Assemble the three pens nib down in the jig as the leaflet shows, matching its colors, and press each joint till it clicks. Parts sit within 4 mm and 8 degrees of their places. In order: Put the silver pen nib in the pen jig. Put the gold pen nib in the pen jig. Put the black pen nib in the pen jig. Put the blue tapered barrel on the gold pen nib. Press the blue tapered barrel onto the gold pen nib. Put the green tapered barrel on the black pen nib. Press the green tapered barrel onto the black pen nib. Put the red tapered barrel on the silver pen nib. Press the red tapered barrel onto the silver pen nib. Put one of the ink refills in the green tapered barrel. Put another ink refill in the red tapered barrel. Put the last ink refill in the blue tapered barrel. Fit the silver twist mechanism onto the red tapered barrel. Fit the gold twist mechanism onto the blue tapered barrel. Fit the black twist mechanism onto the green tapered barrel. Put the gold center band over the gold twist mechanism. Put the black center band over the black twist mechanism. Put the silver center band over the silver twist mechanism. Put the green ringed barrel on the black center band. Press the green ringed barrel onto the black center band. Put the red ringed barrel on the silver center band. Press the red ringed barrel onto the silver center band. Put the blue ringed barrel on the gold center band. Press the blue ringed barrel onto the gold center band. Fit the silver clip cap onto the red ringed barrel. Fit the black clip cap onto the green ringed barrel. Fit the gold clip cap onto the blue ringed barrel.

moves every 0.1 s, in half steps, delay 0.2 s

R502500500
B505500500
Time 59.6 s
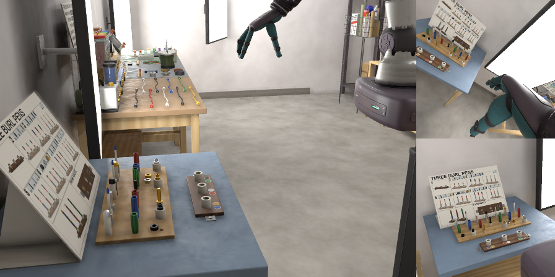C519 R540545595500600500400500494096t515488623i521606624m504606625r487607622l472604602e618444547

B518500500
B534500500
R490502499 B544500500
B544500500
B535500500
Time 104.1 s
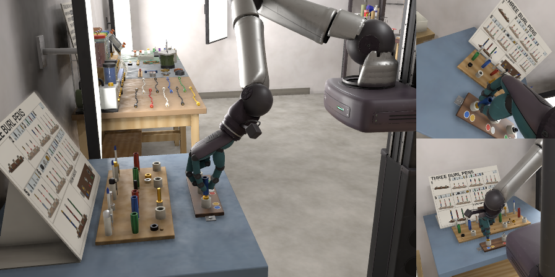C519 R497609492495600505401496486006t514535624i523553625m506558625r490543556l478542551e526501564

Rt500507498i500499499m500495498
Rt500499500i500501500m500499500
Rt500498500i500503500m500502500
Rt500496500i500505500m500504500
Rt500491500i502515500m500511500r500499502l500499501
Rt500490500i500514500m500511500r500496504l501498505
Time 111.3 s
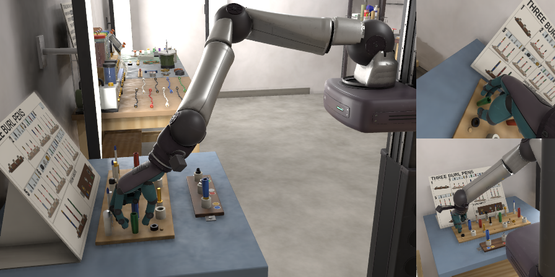C519 R458616464495600501401495486028t515525624i524567626m506567626r490540566l479539560e516518539

Rt500506500i500494500m500494500
Ri500494500m500494500
Rt500505500i500493500m500494500
Rt500501499i500493499
Rt500505498i499497498m500497498
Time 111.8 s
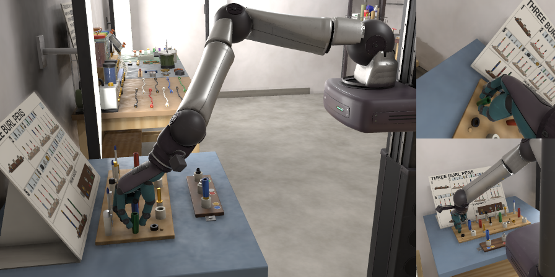C519 R458616464495600501401495486012t515532625i524558626m506558626r490540566l479539560e516518539

Rt501511497i499496498m499495497r500500498l500501498
Rt502515496i498496498m499494497r500500497l500500497
Rt501512497m500496498l501500497
Ri499495498m500495497r500500497l501500497
Ri499494498r500500497
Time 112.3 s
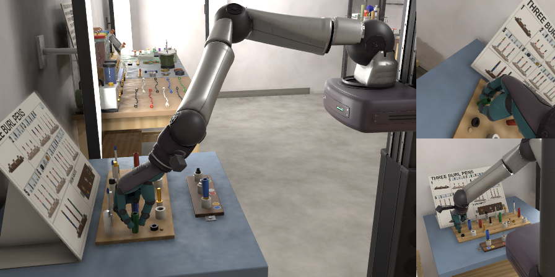C519 R458616464495600501401495486008t516534624i524557626m506557626r490540564l479539558e516518539

Rl500500498
Rt499510497m500495498r500500497l500500498
Rl500500498
Rr500501497l500501498
Rl500501498
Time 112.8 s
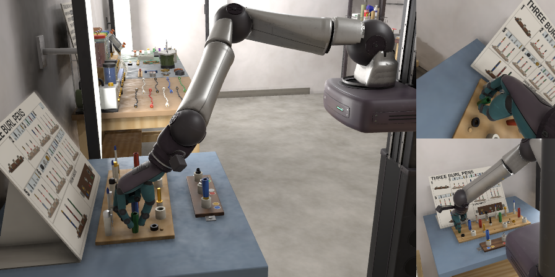C519 R458616464495600501401495486008t516534624i524556626m506557625r490540560l479539554e516518539

hold
R500498504r499501498l500501499
hold
hold
Rr500502499l500501499
hold
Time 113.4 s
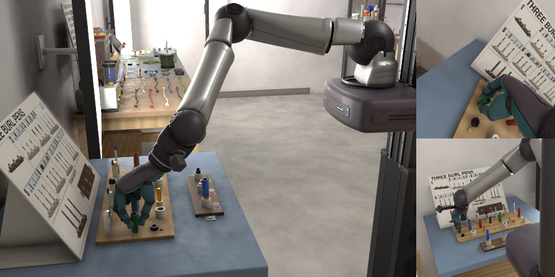C519 R458616464495600501401495486008t516534624i524556626m506557625r490542556l478541552e516518539

hold
R502488502
R502478502
R502460502t499511497
R505446508t499511496
R514434527t499512496i499493497e513454535
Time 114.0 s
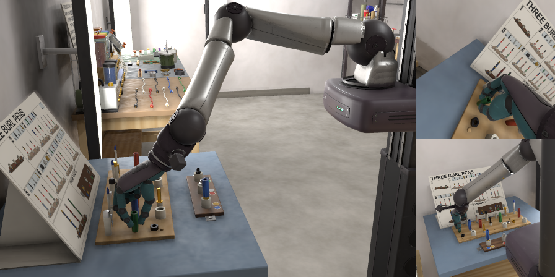C519 R458616464495600501401495486008t516534624i524556626m506557625r490543556l478542551e516517539

R527430552
R541434583
R552442608
R559454623t500513496i498494498m500493497e550436608
R564464633e558442613
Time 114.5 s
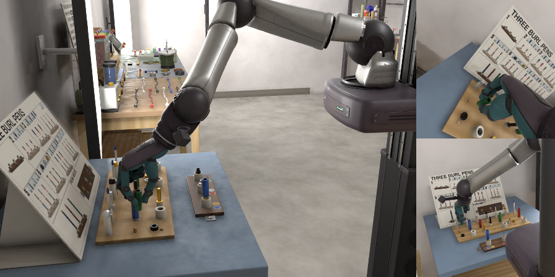C519 R461604470495600501401495486007t515535624i525555625m506557625r490543556l478542551e519507547

R567474639e566448615
R569480640e574450610
R569486640e582456607
R569492640e587462603
R570500638e591470600
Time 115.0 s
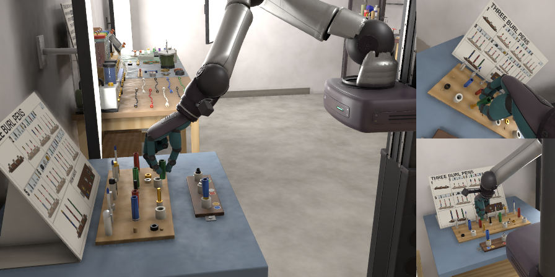C519 R472597495494600501401495486007t515535624i524556625m507557625r490543556l478542551e530496568

R570510636e593480594
R565522627e586496589
R558532611
R543538578
R528536548
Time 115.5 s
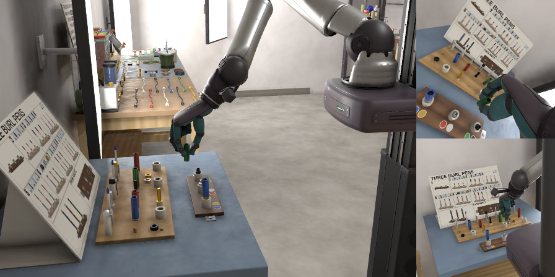C519 R486597522495600501401495486007t515535624i524556625m507557625r490543556l478542551e548490588

R514526523
hold
hold
hold
hold
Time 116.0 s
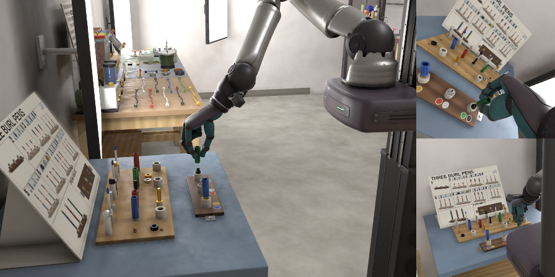C519 R491603532495600501401495486007t515535624i524556625m507557625r490543556l478542551e554494596

R502500500
hold
R502504500
R504510500500500498500
R504516500
R504518500
R502518500500500498500
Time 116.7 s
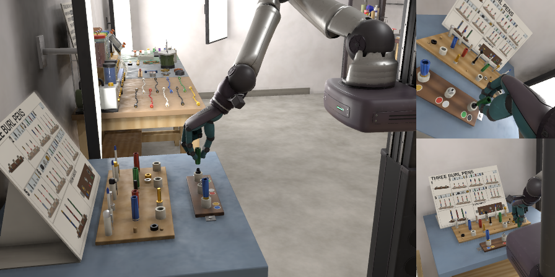C519 R491604533495600501401496486007t515535624i524556625m507557625r490543556l478542551e554495596

R502518500
R502516500t501513496
R502514500
R502510500
hold
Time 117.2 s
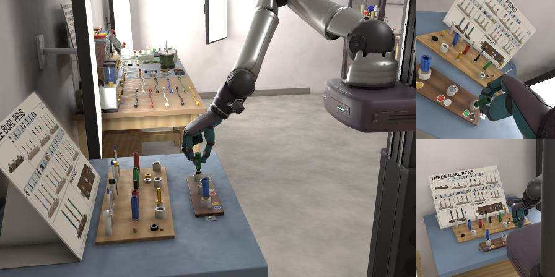C519 R491608532497600501401497486007t515535624i524556625m507557625r490543556l478542551e552498596

hold
hold
Rt501510497i498495498m499495498
Rt500503499i499498499m500498499
Rt500499500i500501500m500501500
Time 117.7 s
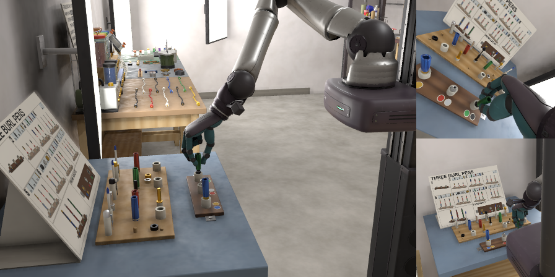C519 R491609532496600501401497486007t515535624i524556625m507557625r490543556l478542551e552499596

Rt500497500i501503500m501503500
Rt500495500i500505500m500505500
Rt500490500i501512500m500512500r500498504l500498504
Rt500493500i500511500l500499503
Rt500496500i500507500m500506500r500498507l501498506
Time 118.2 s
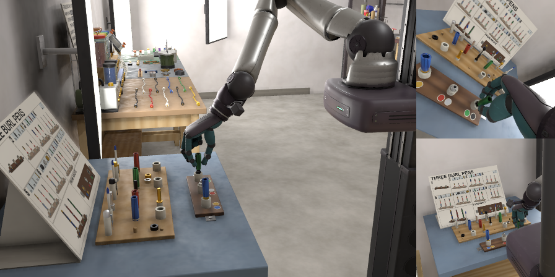C519 R491609533497600501401497486015t515530624i524560625m507561625r490543556l478542551e552499596

Rr500500504
Rr500500502l500500503
R502498500i499499500r500500502l500500502e502506504
R502490500r500500502l500500502
R502478500l501499502
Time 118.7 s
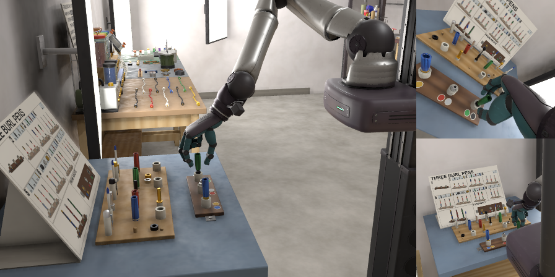C519 R492609533497600501401497486030t515525624i524569625m507569625r490541562l478540557e552499597

R502458498r500500502
R504444500
R512446501r500499501
R522458504e530456495
R531474505e527478506
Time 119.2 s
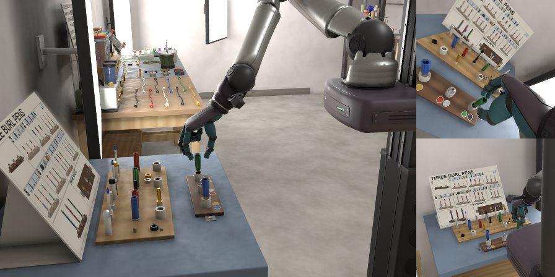C519 R491604532497600501401497486029t515525624i523568625m507569625r490541565l479539559e554494595

R531488505
R524496504
hold
hold
hold
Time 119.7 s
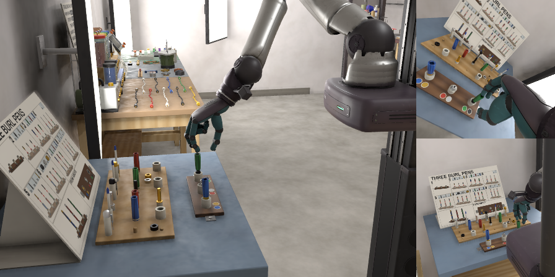C519 R496599533497600501401497486029t515525624i523568625m507569625r490540566l479539559e559489596

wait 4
R504500498
hold
hold
hold
R498502498
R496508496
R496512496
